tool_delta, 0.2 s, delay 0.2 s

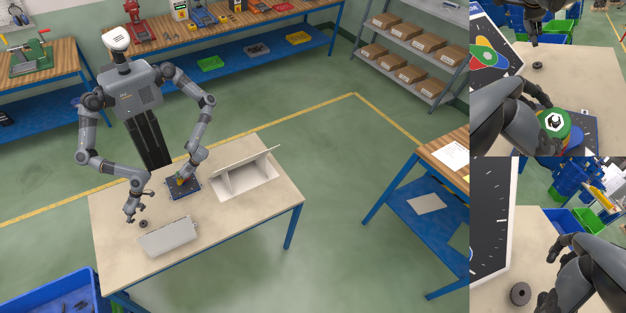R -575 1297 665, 0 100 1, -59 1 -80, 30, tips 17 15 108, 27 78 109, 6 44 75, -13 40 67. L -372 1294 930, -41 86 31, 49 -8 87, 30, tips 16 -15 123, 26 -79 125, 6 -45 64, -14 -43 56. Base. Camera 1415, -3 77 63, 100 4 0

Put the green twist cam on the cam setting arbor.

R500500500500500500501t500500500i500500500m500500500r500500500 L492499513500500500485t505480497i498520496m500500500r500500500
